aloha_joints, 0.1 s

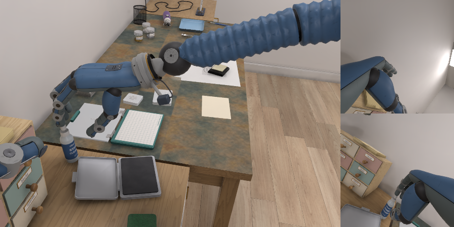R joints 79 -15 64 34 -42 -7 -36, 844 343 124, 25 34 -91, 54 73 42, 55, tips 26 35 198, 37 116 200, 7 115 200, -22 117 194. L joints 148 60 -39 112 -80 88 78, 547 588 401, 65 -76 4, -71 -63 -30, 154, tips 26 17 196, 37 -167 199, 7 -168 200, -22 -169 194. Torso joints 323. Camera 158 574 629, 66 -52 -55, -58 -81 7
[2.587, 1.051, -0.684, 1.957, -1.399, 1.543, 1.366, 1.00, 0.026, 0.017, 0.196, 0.037, -0.167, 0.199, 0.007, -0.168, 0.200, -0.022, -0.169, 0.194, 1.371, -0.260, 1.119, 0.591, -0.741, -0.126, -0.631, 0.36, 0.026, 0.035, 0.198, 0.037, 0.116, 0.200, 0.007, 0.115, 0.200, -0.022, 0.117, 0.194, 0.323]

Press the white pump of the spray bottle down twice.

[2.589, 1.049, -0.687, 1.959, -1.399, 1.546, 1.365, 1.00, 0.026, 0.017, 0.196, 0.037, -0.167, 0.199, 0.007, -0.168, 0.200, -0.022, -0.169, 0.194, 1.421, -0.263, 1.052, 0.621, -0.725, -0.124, -0.562, 0.66, 0.026, 0.009, 0.198, 0.036, 0.148, 0.198, 0.007, 0.136, 0.200, -0.022, 0.141, 0.194, 0.323]
